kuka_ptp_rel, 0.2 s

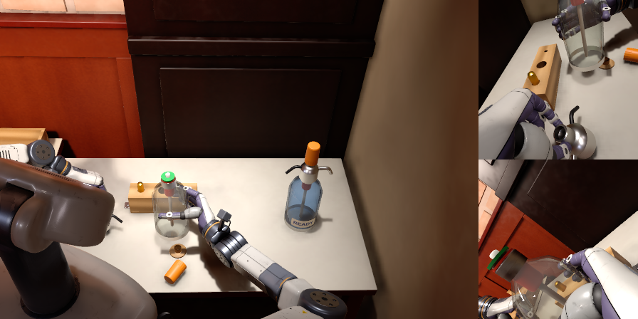R joints 57 24 -93 82 -130 -19 -79, 538 133 907, -25 97 0, 97 25 0, 90, tips 16 -7 124, 20 102 125, 3 95 126, -13 96 122, -28 99 105. L joints 79 77 -106 96 128 -39 -39, 473 342 833, -21 -27 -94, -79 61 0, 9, tips 15 -31 124, 16 -66 125, 7 -45 63, -10 -43 56, -22 -42 51. Torso joints 676. Base. Camera -170 -382 1884, 66 30 -69, 44 -90 4

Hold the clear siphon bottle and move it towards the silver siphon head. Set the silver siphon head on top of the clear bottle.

R: PTP_REL {A1 1.04, A2 -4.30, A3 -2.26, A4 -2.44, A5 -0.70, A6 -0.77, A7 1.41}
R: GRIP(75.9)
R: SET_thumb({thumb_x -0.9, thumb_y 0.8, thumb_z 0.1})
R: SET_ring({ring_x 0.7, ring_y -1.1, ring_z 0.2})
L: GRIP(0.0)
